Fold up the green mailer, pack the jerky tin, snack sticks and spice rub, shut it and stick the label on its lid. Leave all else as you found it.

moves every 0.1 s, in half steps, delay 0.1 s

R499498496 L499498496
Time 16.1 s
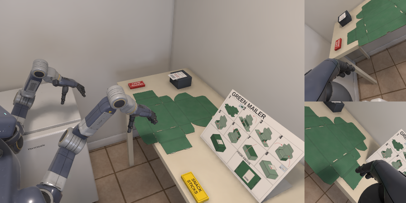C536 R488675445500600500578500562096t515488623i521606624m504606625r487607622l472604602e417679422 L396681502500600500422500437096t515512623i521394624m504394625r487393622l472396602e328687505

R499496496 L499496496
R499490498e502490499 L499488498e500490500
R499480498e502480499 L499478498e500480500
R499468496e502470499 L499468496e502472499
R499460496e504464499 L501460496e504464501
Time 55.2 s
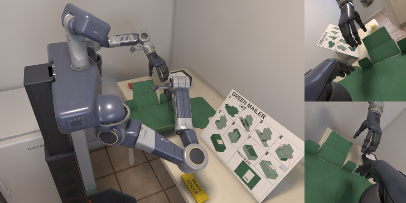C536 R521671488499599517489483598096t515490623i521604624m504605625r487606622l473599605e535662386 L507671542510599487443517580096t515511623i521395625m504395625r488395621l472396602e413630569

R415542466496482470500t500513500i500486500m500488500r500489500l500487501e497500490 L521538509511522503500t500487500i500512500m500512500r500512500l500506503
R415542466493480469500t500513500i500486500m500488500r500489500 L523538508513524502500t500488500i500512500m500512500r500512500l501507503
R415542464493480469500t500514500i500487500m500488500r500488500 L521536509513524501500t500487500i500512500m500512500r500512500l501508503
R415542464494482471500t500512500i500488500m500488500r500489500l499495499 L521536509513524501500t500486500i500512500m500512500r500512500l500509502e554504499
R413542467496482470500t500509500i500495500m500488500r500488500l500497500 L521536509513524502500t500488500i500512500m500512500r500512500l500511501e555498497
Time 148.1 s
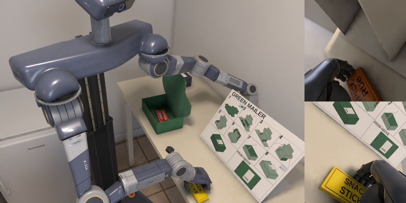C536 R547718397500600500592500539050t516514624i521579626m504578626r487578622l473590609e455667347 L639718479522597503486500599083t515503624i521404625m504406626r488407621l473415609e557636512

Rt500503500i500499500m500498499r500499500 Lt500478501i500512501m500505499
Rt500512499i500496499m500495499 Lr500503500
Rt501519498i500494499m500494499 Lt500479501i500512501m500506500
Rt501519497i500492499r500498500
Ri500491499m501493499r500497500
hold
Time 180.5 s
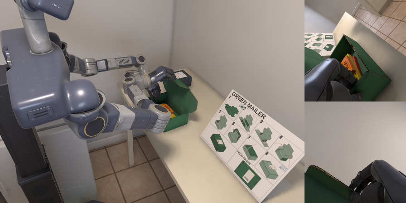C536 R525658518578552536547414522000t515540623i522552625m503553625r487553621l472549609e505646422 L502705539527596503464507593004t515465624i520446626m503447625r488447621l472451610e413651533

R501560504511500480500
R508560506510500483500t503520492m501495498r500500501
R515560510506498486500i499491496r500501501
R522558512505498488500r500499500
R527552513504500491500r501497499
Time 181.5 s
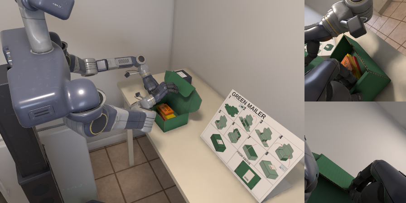C536 R532677522588525541523403510000t515545621i521553625m504551624r488550621l472550609e491654429 L502705539527596503464507593004t515465624i520446626m503447625r488447621l472451610e413651533

Rt502507498 Lt498484494i500512495m501504498
Rt501502499i500497498m500502500r500504501l499506501 L499504498t499495499i500504499m500501500r500501500
Rt501491502i500507500m500509501r500512501l499510501 L499502498t500501500i500499500m500499500r500499500l500499500
Rt500484502i500511500m500515501r501510500l500512500 L499500498t500502500i500498500m500498500r500497500l500497500
R498498494t500491502i500506500m500508501r500506500l501506499 L498492499500498500500t500500499i500500499m500500499r500499500l500499500
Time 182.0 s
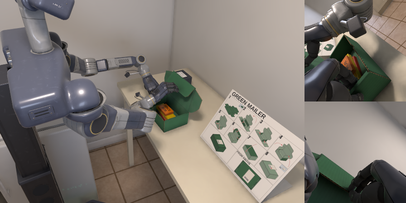C536 R532677522587526541523403511000t515541623i521555625m504555624r487557622l471559610e491654429 L502705539527596503464507593007t515467624i520445626m503446626r488447621l472450610e413651533

R477492484t500488501i500512501m500513501r500510500l501508499 L485458500498492501500t500501500i500499500m500499500r500498500l500498500e477490513
R451486473t500488500i499515500m500512500r500511500l500512500 L474426503494484502500t500505500i499493500m500493500r500493500l500493500e461484517
R439480468i499517500m500513500r500511500l500511500 L475432515485474506500t500514500i500484499m500482500r500483500l500477500e473484514
R437478468t500493500i499512499r500507500l500508500e511500488 L485456527476468509500i500483499m500485499e494488508
R439482470i500504500m500502500 L493476535472464510500t500508500i501489499m500488499r500488500e505492505
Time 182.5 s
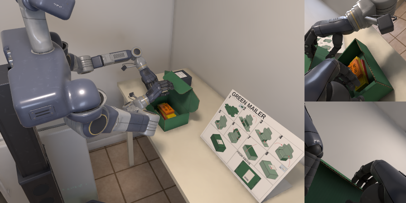C536 R522674517587526541524403511039t515522624i521576625m504575625r488571621l472574609e494655425 L498693541523597499450513586027t515475624i520433626m503434626r488435621l471435610e406649536

R445482468501500502500i500497500m500499500 L498482538472464510500i501496500m501496500r500494500l501493499e507490504
R462482455504496515500i501495500m500497500r500501500 L498482538471464508500r500497500
R482484438506490529500i500495500 L496480537471464508500
R507486431508488535500 L495482535472466510500
R525490435509488539500i500499500 L497482532472466510500
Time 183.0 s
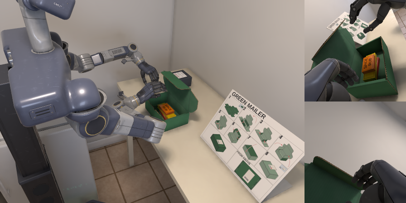C536 R512670505580538546537408510039t515520624i521574625m504574625r488574621l472576609e500656417 L497688552518596479424528558039t515480624i521426625m504427625r487426621l472424609e407647537

R534492438510488541500e541502409 L501480531472464510500
R533494441510486541500e538496406 L503480532472464510500
R533494443510486541500e530494402 L506480529471466508500
R536494444510488541500e521492400 L509480524471466508500
R541494449510488541500e515486400 L514478521472464510500
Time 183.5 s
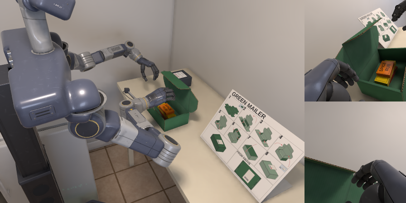C536 R520669490555559559569428509038t515520624i521573625m504573625r488574621l472576609e511657391 L498682560520589458407531522039t515480624i521426625m504427625r487426621l472424609e408645538

R547494453510486541500e512478403 L518476518474464510500
R554494462510486541500e510472410 L522474512474466510500
R560494468508488541500e509464423 L524474512472466510500
R566496477508488541500e511454437 L526474511471464508500
R572496483510486541500e514444448 L526476511471464508500
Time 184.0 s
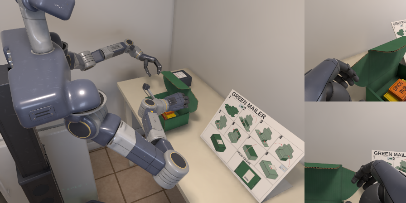C536 R534668480521569569590459514038t515520624i521573625m504573625r488574621l472576609e514650366 L504676565528578444404522482039t515480624i521426625m504427625r488426621l472424609e408644538

R573496487510486541500e522430460 L526476511472464510500
R574496489508486541500e528412475 L527474509472466510500
R572496490507488540500e531396493 L525474507473466508500
R566498491509488537500e535360513 L523476508475468507500
R548496493507492523500 L514484504483478505500
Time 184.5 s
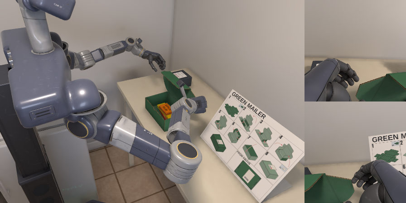C536 R552668478485564575597494524038t515520624i521573625m504573625r488574621l472576609e520630356 L512669568542564436415505448039t515480624i521426625m504427625r488426621l472424609e408643539

R526490495 L504492501492492502500
R502496499499500502500
L497498497500500500500
hold
hold
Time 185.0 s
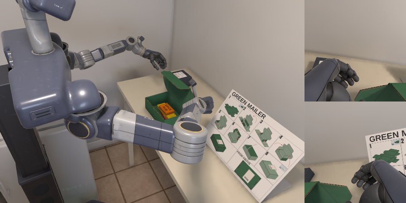C536 R557667478479562576596500526038t515520624i521573625m504573625r488574621l472576609e523613359 L514667568545561435418500443039t515480624i521426625m504427625r488426621l472424609e407643539

hold
R498500499
R496500499
hold
hold
R503508518500504500500 L507510494500496500500e504496499
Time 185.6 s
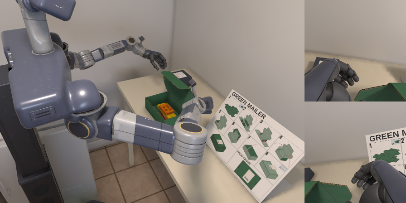C536 R557667478479562576596500526038t515520624i521573625m504573625r488574621l472576609e523614359 L514667568545561435418500443039t515480624i521426625m504427625r488426621l472424609e407643539

R509516539500506500500 L516522489500492500500e507506494
R506520544 L518524484500494500500e508512491
R498522538 L515522481
R492524531501502498500 L514518477
R491522527 L512514476
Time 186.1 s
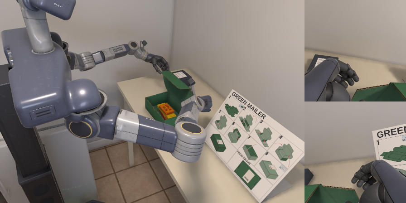C536 R558672488481562576597500524038t515520624i521573625m504573625r488574621l472576609e525621367 L518673565548561437420500440039t515480624i521426625m504427625r488426621l472424609e408645538

R494512514 L506508484
R495502504500500500500
hold
Rt500504500i500497500m500496500r500496500l500495500 Lt500496500i500504500m500504500r500504500l500504500
Ri500496500m500495500r500495500 Lt500495500m500505500r500505500l500505500
Rt500504500i500496500m500495500l500495500 Li500505500m500505500l500505500
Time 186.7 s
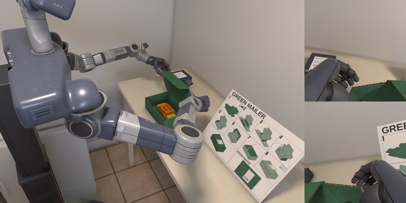C536 R557675491482562577597500523037t515521624i521573625m504573625r488573621l472575609e524627370 L520675563548561437420500440038t515479624i521427625m504427625r488427621l472424609e409647537

Rt500504500i500496500m500495500r500495500l500495500 Lt500496500i500505500m500505500r500505500l500505500
Rt500504500i500496500m500495500r500495500l500495500 Lt500497500i500505500m500505500r500505500l500505500
Ri500496500m500495500r500495500l501495500 Lt500497500i500505500m500505500r500505500l500505500
Rt500504500i500496500m500495500r500495500l501495500 Lt500497500i500505500m500505500r500505500l500505500
Rt500504500i500496500m500495500r500495500l500495500 Lt500496500i500505500m500505500r500505500l500505500
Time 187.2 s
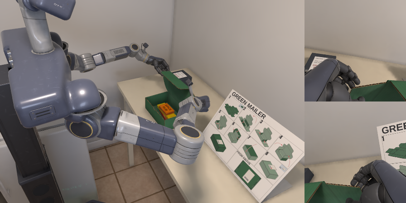C536 R557675491482562577597500523023t515527624i521566625m504565625r488565621l472567609e524627370 L520675563548561437420500440023t515473624i521435625m504435625r488435621l472433609e409647537

Rt500504500i500496500m500495500r500495500l500495500 Li500505500m500505500r500505500l500505500
Rt500504500i500496500m500495500r500495500l500495500 Lt499496500i500505500m500505500r500505500l500505500
Rt500504500i500496500m500495500r500495500l500495500 Lt499496500i500505500m500505500r500505500l500505500
Rt500504500i500496500m500495500r500499500l500495500 Lt500496500i500505500m500505500r500505500l500505500
Rt500504500i500495500m500494500r500501500l500495500 Lt500496500i500505500m500505500r500505500l500505500
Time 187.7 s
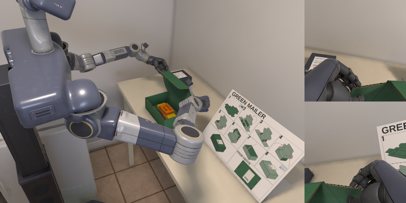C536 R557675491482562577597500523011t515533624i521561625m504557626r488558622l472559609e524627370 L520675563548562437420500440011t515468624i521442625m504443625r487442622l472440609e409647537

Rt500504500i500495500m500495500l500496500 Lt500496500i500505500m500505500r500505500l500505500
Rt500504500i500495500m500499499 Lt500496500i500505500
Rt499500500i500495500 Lt500497499i500502499m500501499r500501500l501505500
Rt500502500i500499500m500497499r500499500l500497500 Lt501489496i500505497m500502498r500502499
Rt500508497i500497498m501494498l500496500 Lt502482493i499507496m500504497r501503499
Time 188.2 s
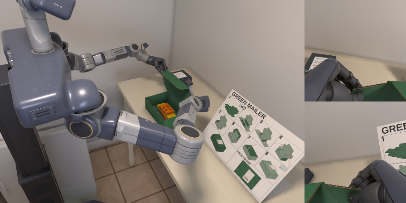C536 R557675491482562577597500523002t515537625i521554626m504554626r488559622l472553609e524627370 L520675563548562437420500440002t515465625i521449626m504448626r487447622l472447609e409647537

Rt502516494i499494496m501492497r500498499 Lt502481492i499507496m500505497r501504498
Rt502520492i499492496m501492496r500497499 Li499508497m500506498l500501500
R495500497500502500500 L497498497500496500500t502483494
R488500495500514500500t502517493 L490498495500484500500
R479498493500528500500 L485498490501472502500m501505497r500503499
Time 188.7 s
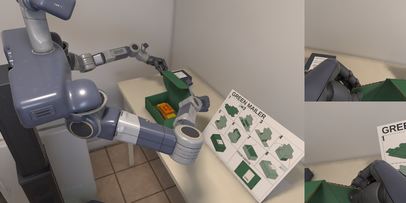C536 R557675491482562577597500523000t515539624i520552624m504553626r487556621l472550609e524628370 L520675563548562438421500439000t515462623i520450625m504448625r488448622l473450609e408647537

R472498496500534500500m500491496e477574513 L483500484500464500500
R468498499500534500500r500498500e480558524 L482500480500464500500
R467498501502534501500e481550535 L480500474498464501500
R464500504502534501500e484542544 L483500470498466501500
R461500509500534500500r501497499e486532554 L485502461498468501500e474514491
